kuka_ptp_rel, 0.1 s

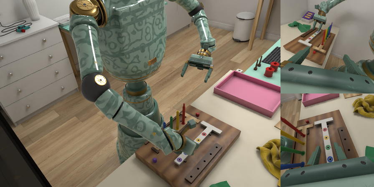R joints 65 34 -104 60 -50 52 -115, 489 -156 859, 0 71 -71, 100 0 -1, 43. L joints 0 57 -39 116 120 -35 106, 302 129 945, 22 -89 -39, -97 -24 0, 110. Torso joints 435. Base. Camera 799 -661 1588, -59 51 -62, 70 71 -9

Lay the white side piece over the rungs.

R: PTP_REL {A1 0.01, A2 0.03, A3 -0.02, A4 0.05, A5 0.02, A6 -0.03, A7 0.01}
R: GRIP(45.0)
